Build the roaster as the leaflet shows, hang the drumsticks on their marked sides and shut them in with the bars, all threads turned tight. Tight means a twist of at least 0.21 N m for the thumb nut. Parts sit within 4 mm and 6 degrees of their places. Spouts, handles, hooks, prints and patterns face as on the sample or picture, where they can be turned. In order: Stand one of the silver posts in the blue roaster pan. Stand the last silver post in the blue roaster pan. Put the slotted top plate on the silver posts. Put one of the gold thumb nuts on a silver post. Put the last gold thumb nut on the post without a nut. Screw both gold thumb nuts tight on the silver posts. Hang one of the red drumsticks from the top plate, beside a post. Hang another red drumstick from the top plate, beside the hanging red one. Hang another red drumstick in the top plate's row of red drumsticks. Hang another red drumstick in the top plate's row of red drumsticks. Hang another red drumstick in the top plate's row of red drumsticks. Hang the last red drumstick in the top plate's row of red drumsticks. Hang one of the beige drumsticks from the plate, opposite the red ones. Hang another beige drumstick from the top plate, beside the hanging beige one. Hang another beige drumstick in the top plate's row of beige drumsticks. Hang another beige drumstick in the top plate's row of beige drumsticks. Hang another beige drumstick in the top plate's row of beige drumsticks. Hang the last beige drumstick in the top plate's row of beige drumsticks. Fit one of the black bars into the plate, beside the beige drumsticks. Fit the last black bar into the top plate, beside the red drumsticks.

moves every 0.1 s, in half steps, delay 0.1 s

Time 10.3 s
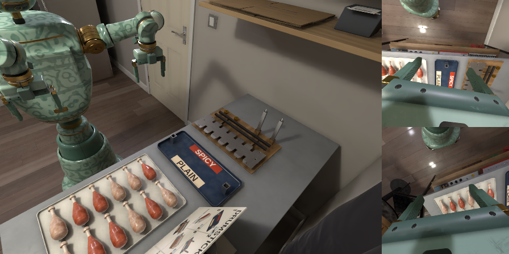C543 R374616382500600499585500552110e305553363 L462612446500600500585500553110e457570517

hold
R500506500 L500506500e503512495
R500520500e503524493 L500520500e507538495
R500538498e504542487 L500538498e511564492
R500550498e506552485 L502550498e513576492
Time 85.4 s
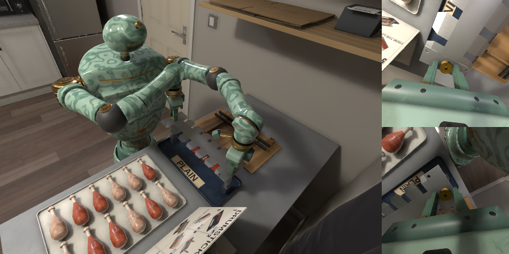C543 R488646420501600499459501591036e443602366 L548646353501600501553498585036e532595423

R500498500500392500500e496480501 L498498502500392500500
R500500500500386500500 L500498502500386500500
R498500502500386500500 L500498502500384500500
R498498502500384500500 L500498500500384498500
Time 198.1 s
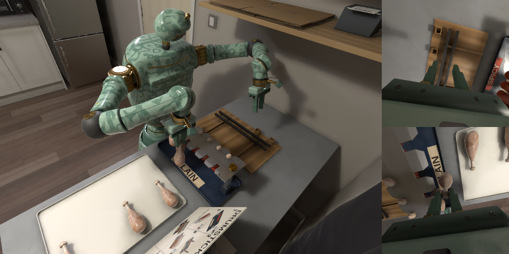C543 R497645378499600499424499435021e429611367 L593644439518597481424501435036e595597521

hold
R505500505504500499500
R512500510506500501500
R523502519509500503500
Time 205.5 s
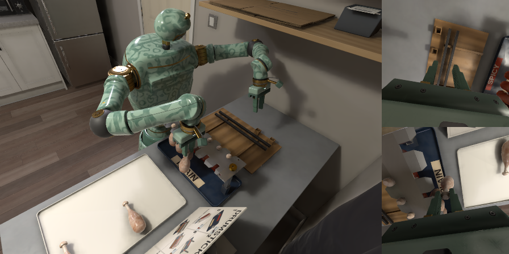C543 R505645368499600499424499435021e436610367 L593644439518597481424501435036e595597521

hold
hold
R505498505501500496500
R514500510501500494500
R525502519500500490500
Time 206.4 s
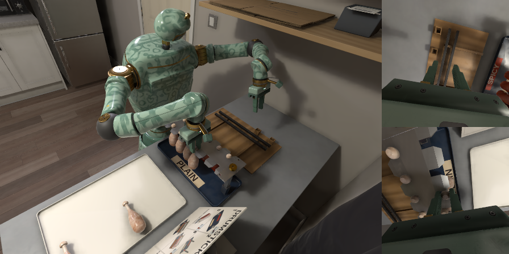C543 R515647375508600499424506435021e441614368 L593644439518597481424501435036e595597521

R510504511
hold
hold
hold
R500498502500500500515
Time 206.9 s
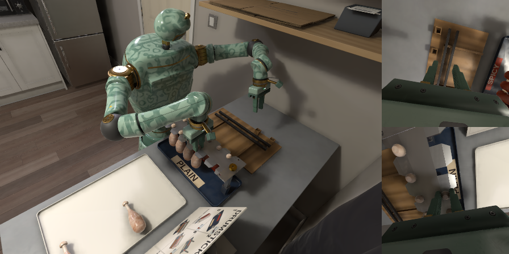C543 R515647375508600499424506435021e443614368 L593644439518597481424501435036e595597521

hold
hold
R498500500
R498494500
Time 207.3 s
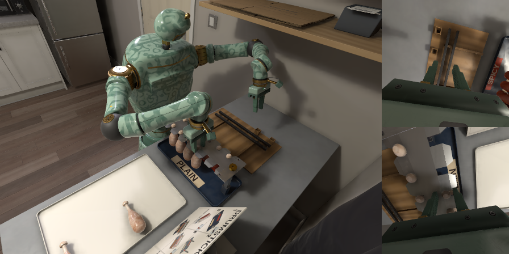C543 R516647375508600499424506435036e443614368 L593644439518597481424501435036e595597521

R498484500
R491470497
R480460489
R460462476
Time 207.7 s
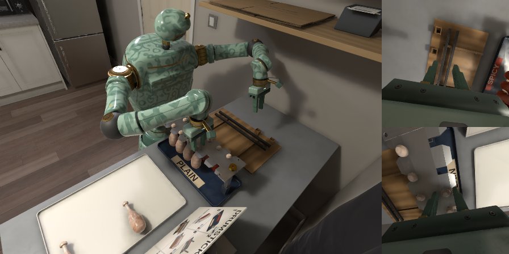C543 R514643375508600499425506435036e441611368 L593644439518597481424501435036e595597521

R438478461500500502500
R420498453
R413514448501500504500
R413526448
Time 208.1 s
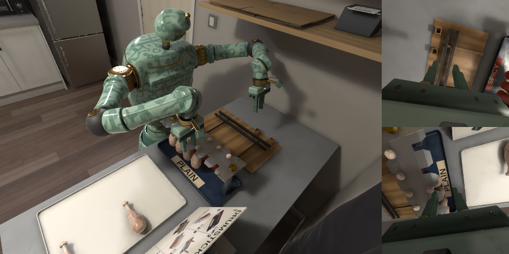C543 R501640366507600499424505435036e426609367 L593644439518597481424501435036e595597521

R415532448499500504500
R415536448
R415538448501500504500
R413540448
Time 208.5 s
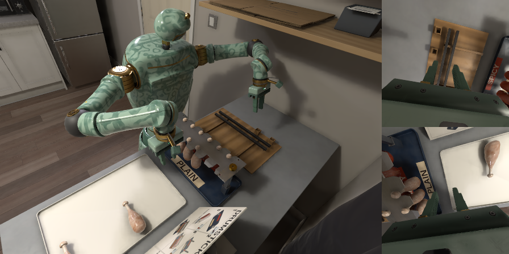C543 R480648354504600500424503435036e409612369 L593644439518597481424501435036e595597521

R415538448
R415538448499502504500
R413538448
R418538450499500504500
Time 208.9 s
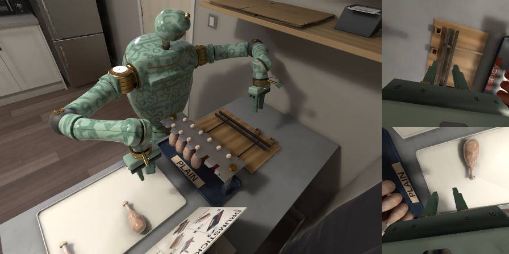C543 R464656344502600500424502435036e396615374 L593644439518597481424501435036e595597521

R422540453
R433548459
R453556473498500502500
R473554484499500504500
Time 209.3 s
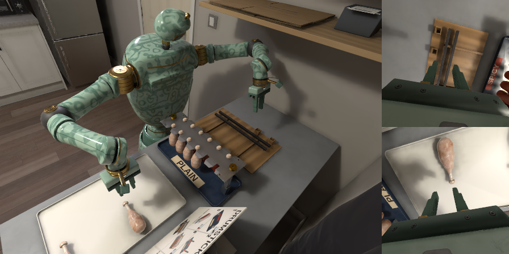C543 R448666335501600500424500435036e389617377 L593644439518597481424501435036e595597521

R489542494
R498526500
R500510502
hold
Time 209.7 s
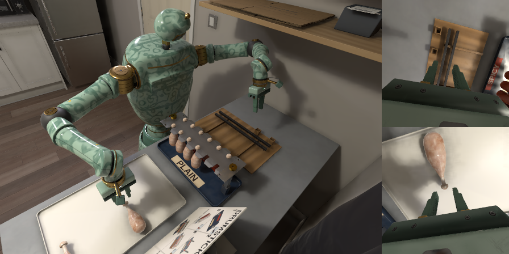C543 R446674334499600499424499435036e389618378 L593644439518597481424501435036e595597521

hold
hold
R500510502
R500524502
R500540502
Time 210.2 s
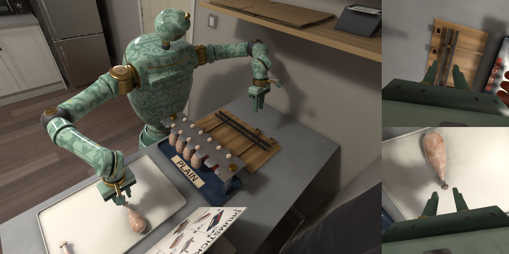C543 R446676334499600499424499435036e389619378 L593644439518597481424501435036e595597521

R500550502
R500544502
R500530500
hold
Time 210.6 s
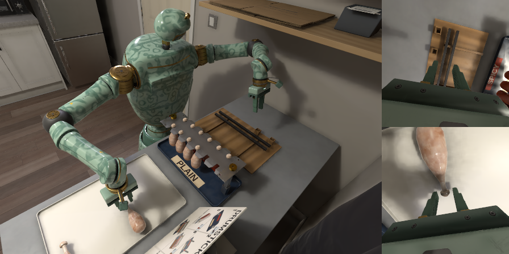C543 R446685334499600499424499435036e389621377 L593644439518597481424501435036e595597521

R500502502
hold
hold
R498498500500500500464
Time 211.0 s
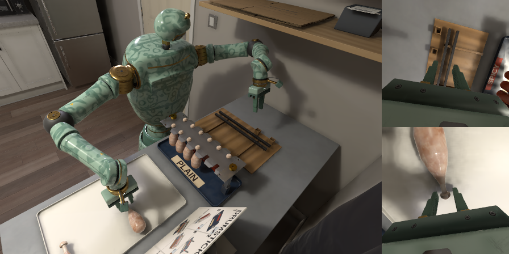C543 R446686334499600499424499435036e389621377 L593644439518597481424501435036e595597521

hold
hold
hold
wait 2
R502486498500500500507
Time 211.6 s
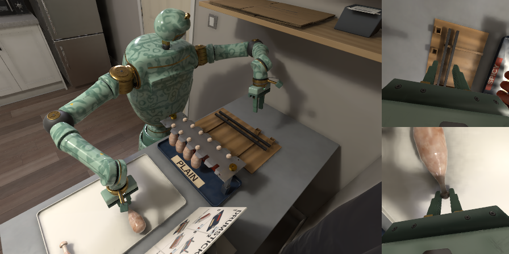C543 R446686334499600499424499435020e389621377 L593644439518597481424501435036e595597521

R503468495
R509438491
R510412486
R513396482
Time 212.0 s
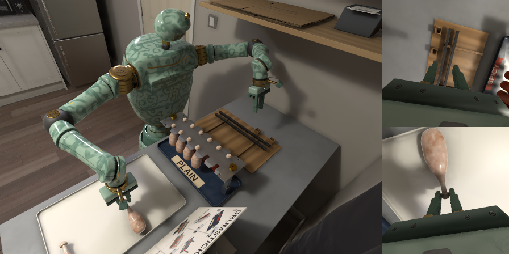C543 R448671331499600499424499435021e391619376 L593644439518597481424501435036e595597521

R515392482
R516396487
R519402495
R536422511
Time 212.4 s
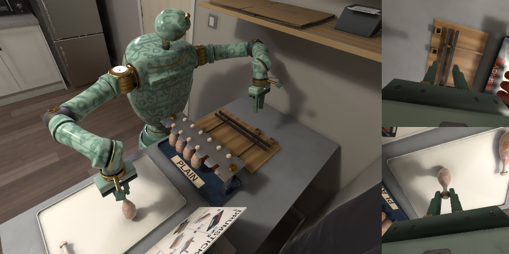C543 R451652329499600499424499435021e397612373 L593644439518597481424501435036e595597521

R558448524
R580474535
R593490543
R600496548
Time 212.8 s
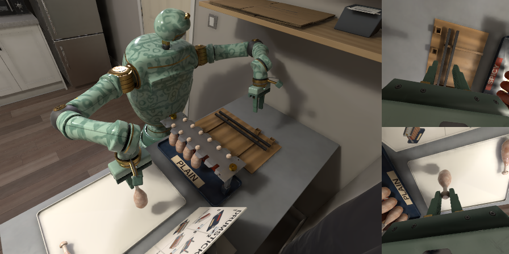C543 R470645337499600499424499435021e407609370 L593644439518597481424501435036e595597521

R602498547
R602496547
R600496546
R602496547
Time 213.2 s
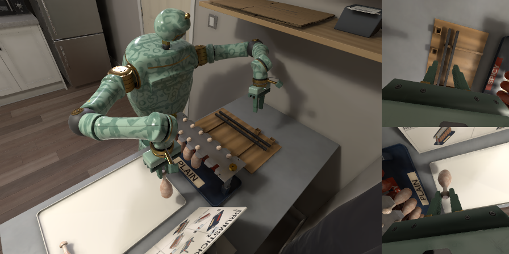C543 R492645346499600499424499435021e424609367 L593644439518597481424501435036e595597521

R598498546
R590500547
R580500547
R556502536
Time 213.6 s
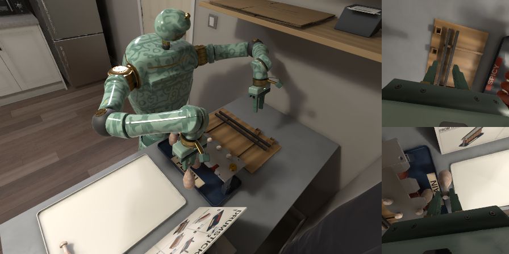C543 R511645355499600499424499435021e441609368 L593644439518597481424501435036e595597521

R532502526
R512500512
hold
hold
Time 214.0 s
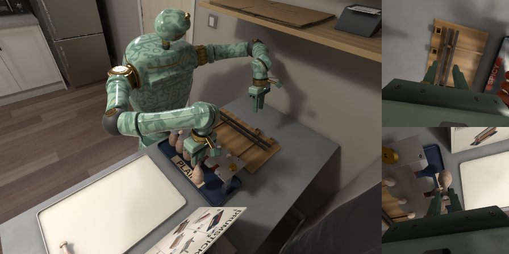C543 R514645358499600499424499435021e445609369 L593644439518597481424501435036e595597521

R505500505505500503500
R512502510509500507500
R521502519514500510500
R528502526518502511500
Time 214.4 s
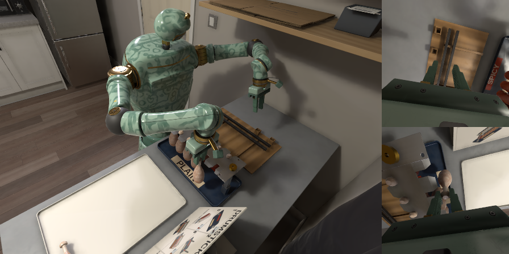C543 R516646360495600505424500435021e450608370 L593644439518597481424501435036e595597521

R533504531514500510500
R533504529507500505500
R523504521
R512502512
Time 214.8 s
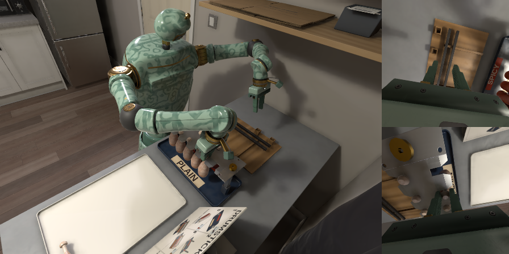C543 R523647365490599512424500436021e459607373 L593644439518597481424501435036e595597521

hold
R500500502
hold
hold
R498500500500500500515
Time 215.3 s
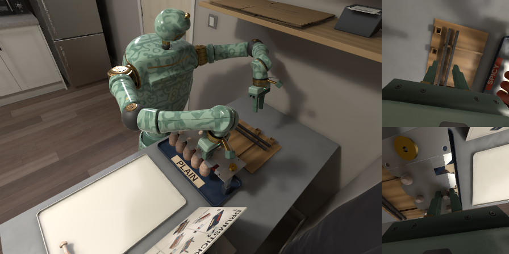C543 R523647365490599512424501436021e459607374 L593644439518597481424501435036e595597521

hold
hold
hold
R500492502
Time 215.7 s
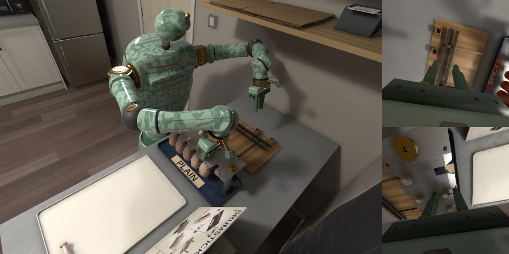C543 R523647365490599512424501436036e459607374 L593644439518597481424501435036e595597521

R498482502
R491468497
R476458487498500498500
R454462475495500497500
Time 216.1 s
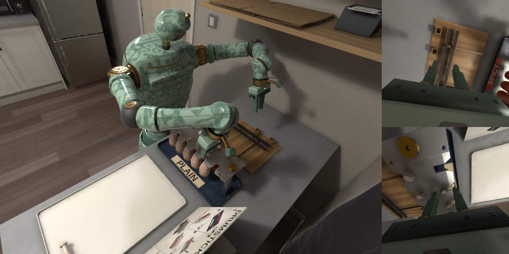C543 R521642364491599512424501436036e458603373 L593644439518597481424501435036e595597521

R428478462493500495500
R410496453493500495500
R403510448493500493500
R403518448493500493500
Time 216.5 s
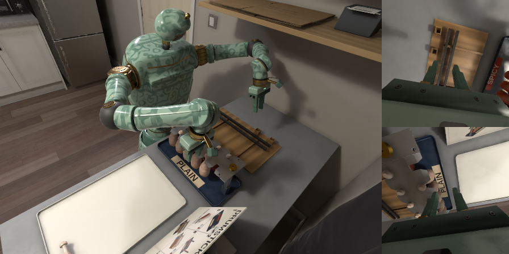C543 R504640355495600507424501436036e439604368 L593644439518597481424501435036e595597521

R403520450491500493500
R403522450491500493500
R403522448491500495500
R403522448491500495500
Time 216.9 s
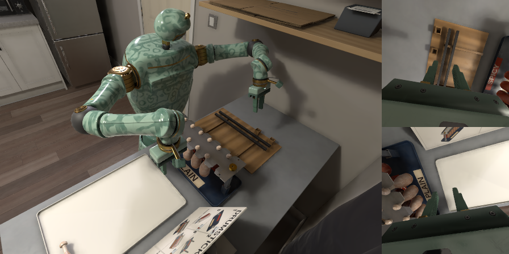C543 R483645344500600500424500435036e417608368 L593644439518597481424501435036e595597521

R403522448491500493500
R403522448493500493500
R403524446493500493500
R403522448491500493500
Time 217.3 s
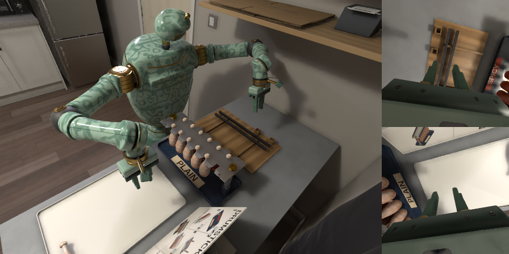C543 R460651332506600494424501435036e399611372 L593644439518597481424501435036e595597521

R403522450491500495500
R403522450491500495500
R405522447491500493500
R405522447491500493500
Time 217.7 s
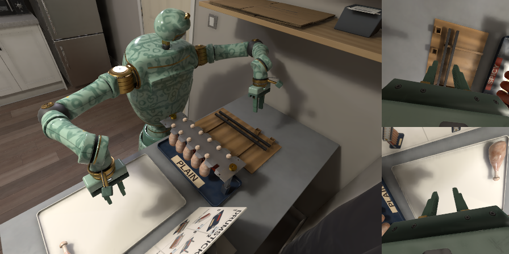C543 R442655322510599488424500435036e386613379 L593644439518597481424501435036e595597521

R403522448491502493500
R401522448491502493500
R403522450491500493500
R405522449489500494500
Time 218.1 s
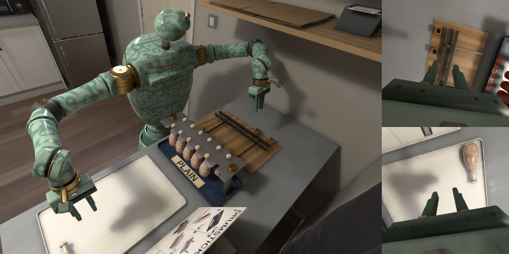C543 R421660312515597483424500435036e379614384 L593644439518597481424501435036e595597521

R408524451489500494500
R421532457491500493500
R443548468491500493500
R469552480493500495500
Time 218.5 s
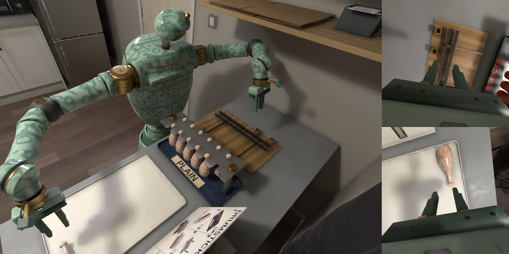C543 R404668303520595476424499435036e377615386 L593644439518597481424501435036e595597521

R487544492495500497500
R500528498496500499500
R500510502
hold
